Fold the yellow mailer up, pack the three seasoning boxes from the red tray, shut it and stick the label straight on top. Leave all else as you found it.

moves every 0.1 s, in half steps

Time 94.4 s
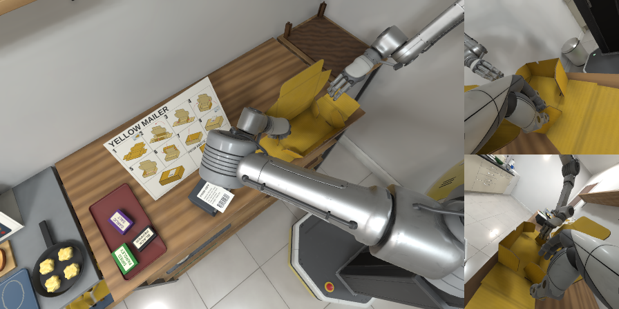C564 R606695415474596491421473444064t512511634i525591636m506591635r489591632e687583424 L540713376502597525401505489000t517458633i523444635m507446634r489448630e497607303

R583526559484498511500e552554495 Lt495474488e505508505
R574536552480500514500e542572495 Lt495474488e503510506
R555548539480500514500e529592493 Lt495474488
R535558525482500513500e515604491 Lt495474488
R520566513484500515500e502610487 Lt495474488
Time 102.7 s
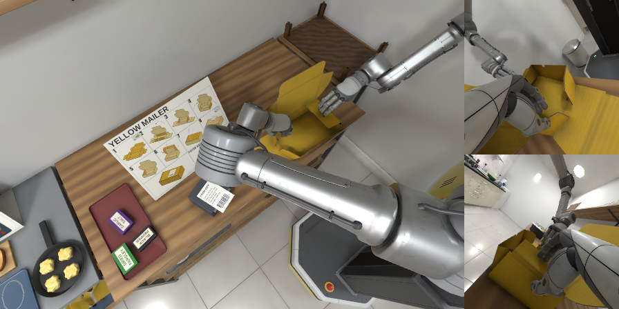C564 R593705401455587481430452447050t513518634i525584636m506584635r489584632e693612422 L540707375502597525401505489018t516467634i525433635m507433635r489433631e496601302

L488422455500496498500t499507500i500492500m500492500r500492500
L496450454499486494500t499505500
Ri500495500 L508480462499474492500r500497500
L515498469496468490500m500499500
Ri501495501 L518502473498466488500
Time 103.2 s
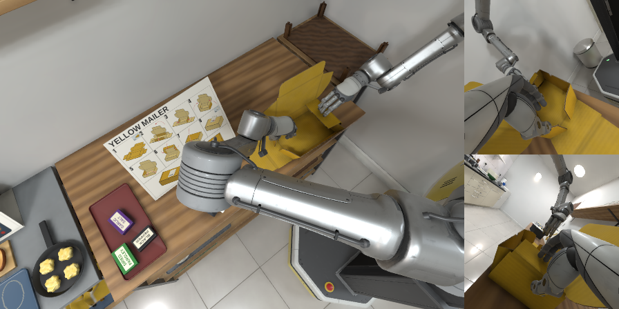C564 R593706400456588481430453447050t513518634i525584635m506584635r489584632e693612422 L541696365502597524405510470032t515474634i525425635m507425635r489425631e490593289

L520502472498464488500
L516502473498462490500
Ri500494500 L514500473500464490500
L514500475500464490500
L514502477500464490500
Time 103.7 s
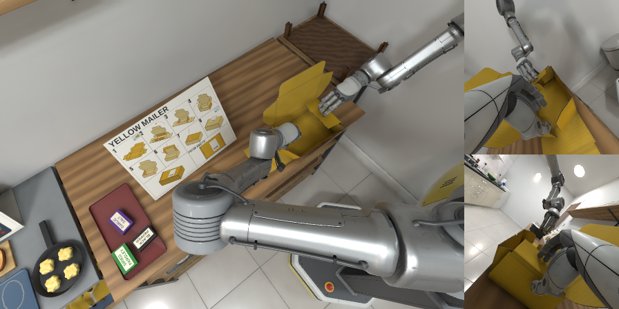C564 R593705401455587481430453447050t513518634i525584636m506584635r489584632e693612422 L545697359503597523421517440032t515474634i525425635m507425635r489424631e487601274

L512502478500464490500
L511504480500464490500
L511504482500464490500
L509504484500464490500
L508510486500466490500t500497500i500502500m500502500r500502500
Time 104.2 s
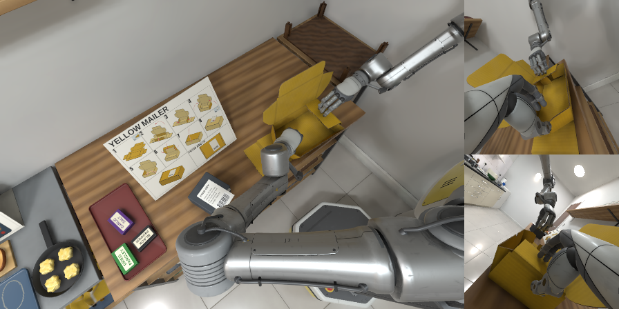C564 R593705401455587481430453447050t513518634i525583636m506584635r489584632e692612422 L547697354505597524447523418032t515474634i525425635m507425635r489424631e488615258

L506526497501480494500t501494500i500505500m500505500r500505500
L505544507m500505500
L502550514t501495500i500505500m500505500r500505500
L504548511500500500500t501496500i500505500m500505500r500505500
L503528506t501496500i500505500m500505500r500505500
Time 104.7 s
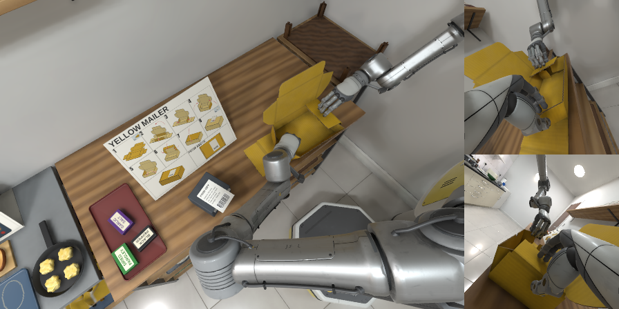C564 R593705401455587481430453447050t513518634i525583636m506584635r489584632e692612422 L548709356505597524452523415016t516466634i525433635m507433635r489432631e492628256

R500510498 Lt501496500i500505500m500505500r500505500
R500506498i500495499 Lt501496500i500505500m500505500r500505500
R500500498 Lt501496500i500505500m500505500r500505500
Lt501496500i500505500m500505500r500505500
Lt501496500i500505500m500506500r500505500
